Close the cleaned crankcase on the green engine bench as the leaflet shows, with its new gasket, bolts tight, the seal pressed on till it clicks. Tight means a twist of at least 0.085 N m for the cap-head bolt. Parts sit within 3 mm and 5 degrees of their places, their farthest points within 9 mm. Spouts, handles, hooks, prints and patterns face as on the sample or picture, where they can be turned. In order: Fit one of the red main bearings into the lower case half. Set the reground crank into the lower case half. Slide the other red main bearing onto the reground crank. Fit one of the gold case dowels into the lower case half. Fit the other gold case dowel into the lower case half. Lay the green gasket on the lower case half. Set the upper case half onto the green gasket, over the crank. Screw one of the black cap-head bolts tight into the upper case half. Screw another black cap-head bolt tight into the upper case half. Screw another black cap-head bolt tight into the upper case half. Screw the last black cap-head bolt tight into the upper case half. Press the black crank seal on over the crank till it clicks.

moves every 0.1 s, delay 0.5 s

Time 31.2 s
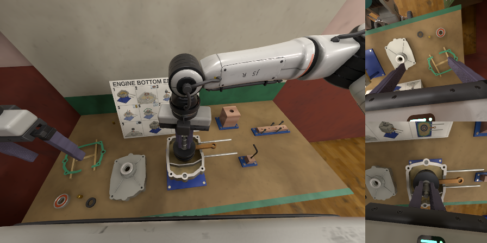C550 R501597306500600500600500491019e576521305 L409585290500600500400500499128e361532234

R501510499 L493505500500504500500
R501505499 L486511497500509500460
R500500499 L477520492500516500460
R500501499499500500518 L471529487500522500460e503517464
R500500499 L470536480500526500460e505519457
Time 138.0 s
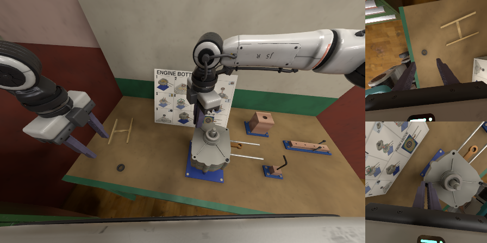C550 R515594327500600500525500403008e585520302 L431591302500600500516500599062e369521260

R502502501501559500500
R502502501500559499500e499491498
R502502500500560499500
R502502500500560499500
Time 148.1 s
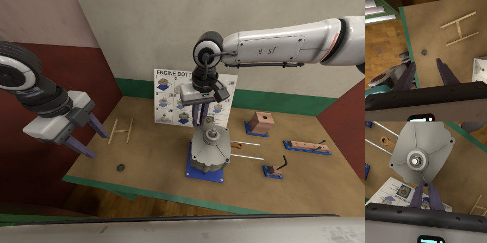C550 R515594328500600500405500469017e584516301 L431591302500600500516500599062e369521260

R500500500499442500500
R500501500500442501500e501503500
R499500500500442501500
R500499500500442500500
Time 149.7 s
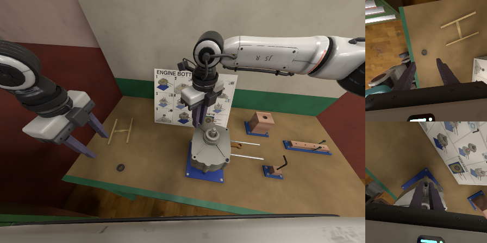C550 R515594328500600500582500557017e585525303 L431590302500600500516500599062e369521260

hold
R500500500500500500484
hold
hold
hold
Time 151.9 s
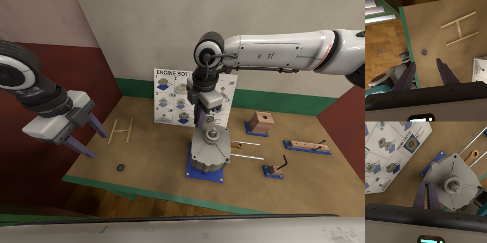C550 R515594327500600500532500405008e585521302 L431590302500600500516500599062e369521260

R499500501501558500500
R500500501501558500500
R500500501501558500500e497492499
R500500501501557499500
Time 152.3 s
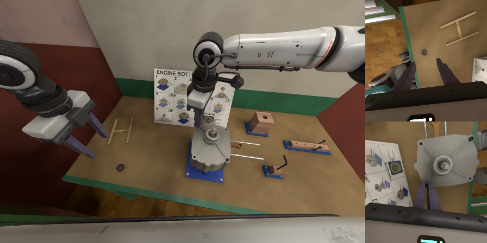C550 R515594327500600500447500415008e585519302 L431590302500600500516500599062e369521260

R500500501500557499500
R500500501500558499500e497490498
R500500501501558499500
R500500501501558499500
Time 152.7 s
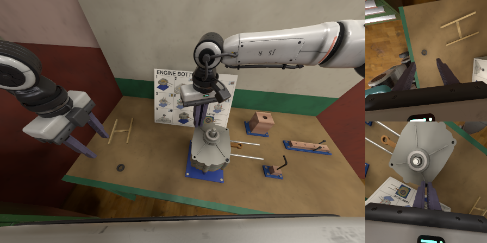C550 R515594327500600500401500489008e585516301 L431591302500600500516500599062e369521260

R501500501500558499500
R501500501500554499510
R501500501500533499509
R501500501500511499500
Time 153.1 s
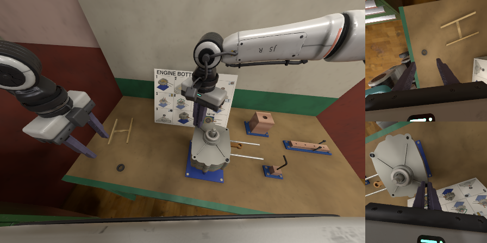C550 R515594327500600499428500570008e583513301 L431590302500600500516500599062e369521260

hold
hold
hold
hold
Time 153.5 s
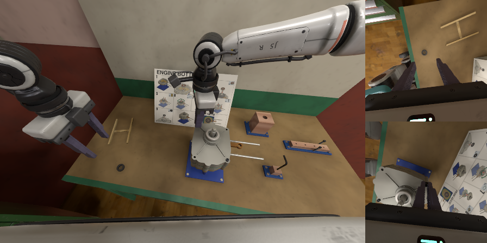C550 R515594327500600500501500600010e582509300 L431590302500600500516500599062e369521260

hold
R500499499500475501500
R500498499500450501500
R500498500500443500500e502505501
R500500500500443500500
R500500500500442500500
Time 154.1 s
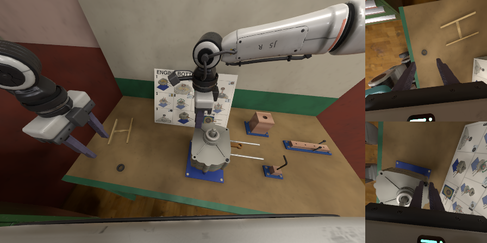C550 R515594328500600500505500600017e582509300 L431590302500600500516500599062e369521259

R500500500500442500500
R500500500500443500500
R500500500499443500500
R500500500499442500500e501505501
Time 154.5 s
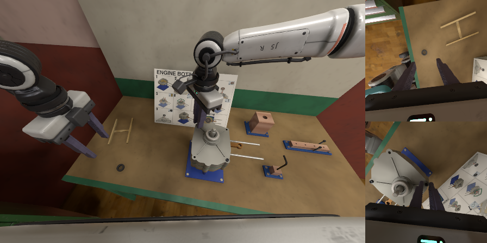C550 R515594327500600500448500586017e583511300 L431590302500600500516500599062e369521259

R500500500500442501500
R500500500500442501500
R500500500500442500500
R500500501500442500500
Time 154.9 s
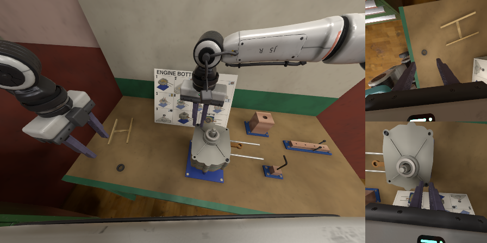C550 R515594327500600500401500514017e584515301 L431590302500600500516500599062e369521259

R499501500499442500500e500504501
R500500500499443500500
R500500500500443500500
R500500500500442501500
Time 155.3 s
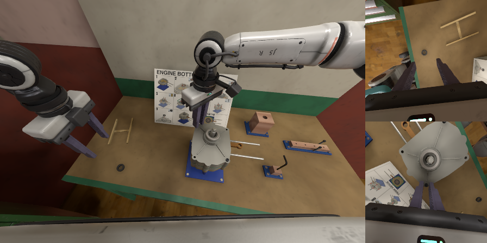C550 R515594327500600500427500432017e585518301 L431590302500600500516500599062e369521260

R500500499500442501500
R500500500500442500500e500501500
R500500500500442500500
R500500500500443500500
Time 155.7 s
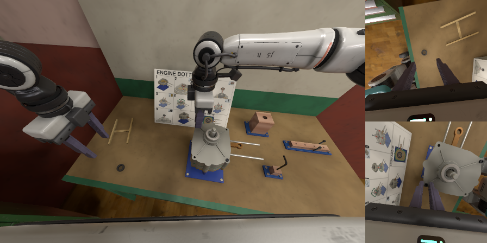C550 R515594327500600500507500400017e585520302 L431591302500600500516500599062e369521260

R500500500500443500500
R500500500500442500500
R500500500500442500500
R500501500500442500500e498502501
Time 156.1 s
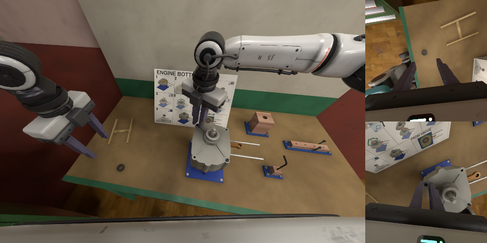C550 R515594327500600500582500443017e586522302 L431591302500600500516500599062e369521259

R500501500500446500500
R500501500500467500500
hold
R500500501500499500500
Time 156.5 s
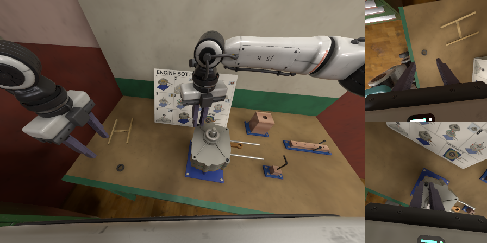C550 R515594327500600500596500527017e586524302 L431590302500600500516500599062e369521259

hold
hold
R500499499500500500484
hold
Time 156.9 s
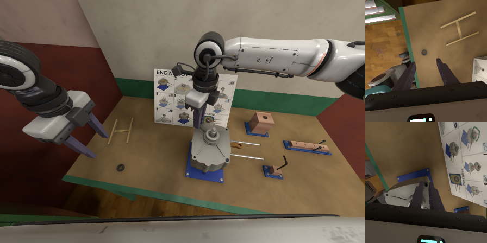C550 R515594327500600500554500584017e586526302 L431590302500600500516500599062e369521260

R500500500
hold
R500502501500504500500
R500501501500525499500
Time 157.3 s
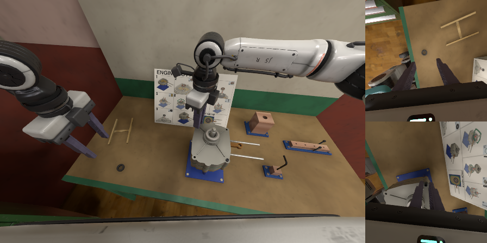C550 R515594328500600500553500585017e586526302 L431591302500600500516500599062e369521259

R500501501500547499500
R500501501501556500500
R500501500501557500500e501494499
R500501500500558500500
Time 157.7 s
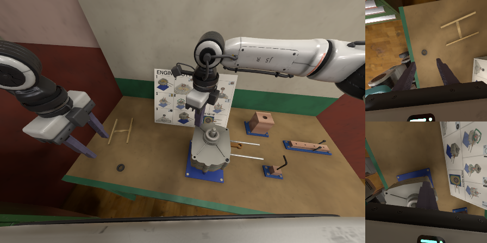C550 R515594327500600500553500585000e586526303 L431590302500600500516500599062e369521260

R500501500500558500500
R500501500500558500500
R500501500500558500500
R500501500500558500500e499493499
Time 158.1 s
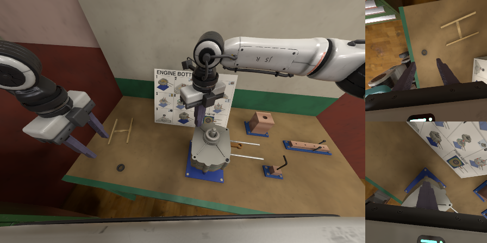C550 R515594327500600500591500541000e586525303 L431591302500600500516500599062e369521260

R500501500500558500500
R500501500500557500500
R500501500500557500500
R500501500500558499500
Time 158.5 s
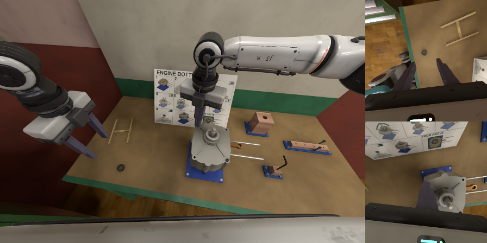C550 R515594327500600500584500445000e586523302 L431591302500600500516500599062e369521260

R500501500500558499500
R500501500500558500500e499492499
R501501500501558500500
R501501500501557499500
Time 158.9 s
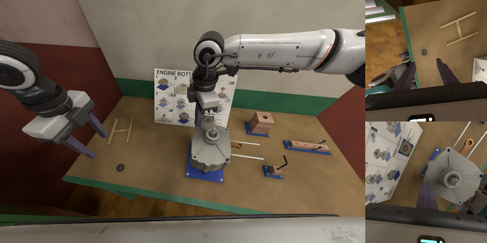C550 R515594327500600500522500402000e585521302 L431590302500600500516500599062e369521260

R501501500500557499500
R500501500500558500500
R500501500500558500500
R500501500500558500500e498491498
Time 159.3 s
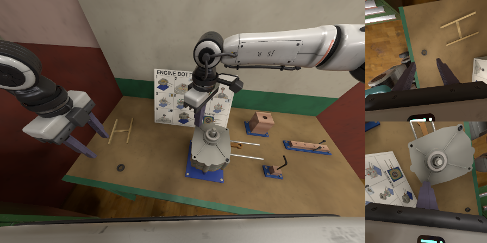C550 R515594327500600500429500429000e585519302 L431591302500600500516500599062e369522260

R501501500500558499500
R501501500500558499500
R501501500500558499500
R500501500500557499500
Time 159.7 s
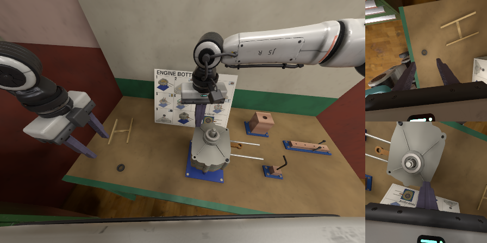C550 R515594327500600500400500499000e584516301 L431591302500600500516500599062e369521260

R500501500500553499516
R500501500501533500500
R500501500500511500500
hold
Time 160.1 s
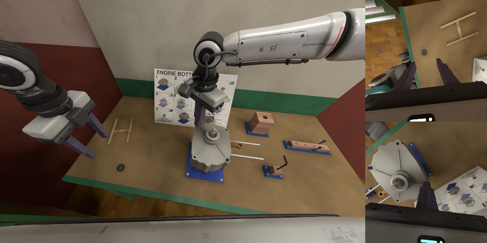C550 R515594327500600500446500584000e584512301 L431590302500600500516500599062e369521260

R500500501500500500500
hold
hold
hold
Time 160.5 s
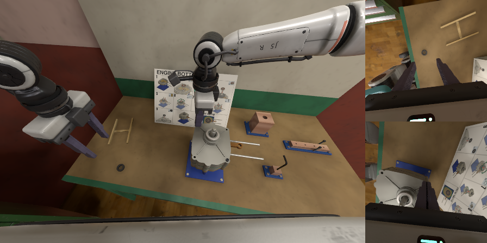C550 R515594327500600500505500600013e583509300 L431590302500600500516500599062e369521260

hold
R500499501500478500500
R499499502500456500500e500503501
R499500502500449500500
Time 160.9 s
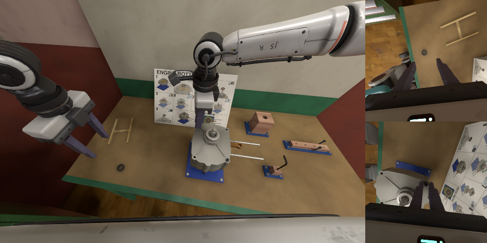C550 R515594327500600500505500600016e583509300 L431590302500600500516500599062e369521260

R499500501500448500500
R499500500500448500500
R499500500499448500500
R499500500499448500500
R498500500500449501500
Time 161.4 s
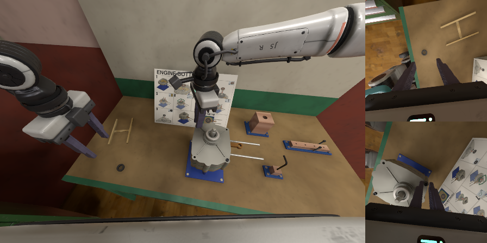C550 R515594328500600500482500598016e583510300 L431590302500600500516500599062e369521260

R499500500500449501500
R499500500500448500500e500503501
R499501500500448500500
R499500500500449500500
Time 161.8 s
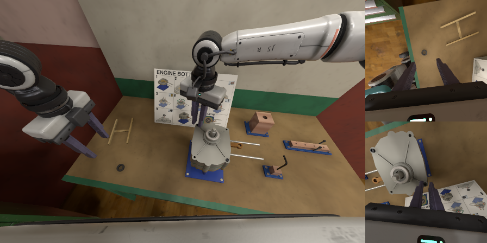C550 R515594328500600500412501547016e583514301 L431590302500600500516500599062e369521260

R499500500500449500500
R499501500499448500500
R499503499499448501500
R499504498500452501484
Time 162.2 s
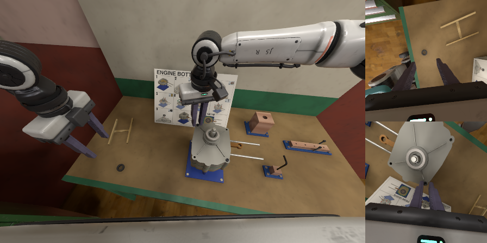C550 R514594328500600500405500470016e583517302 L431591302500600500516500599062e369521259

R500503498500471500500
R500500499500490500500
Re500496499
hold
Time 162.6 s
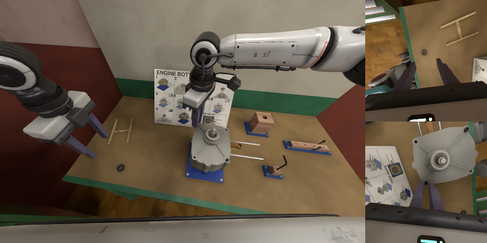C550 R514594328500600500446500416016e583520303 L431591302500600500516500599062e369521260

hold
R499500501500505500500
R500500502500525500500
R500500503500547500500
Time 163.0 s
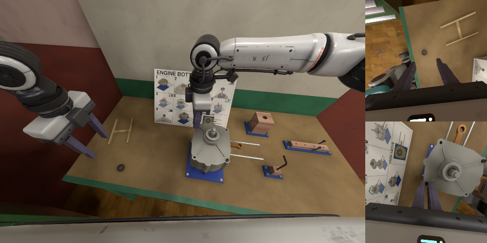C550 R513595327500600500500500400009e584522303 L431591302500600500516500599062e369521260

R501500504500557499500
R502500503500558499500
R502500503501558499500
R503500502501558499500e500490498
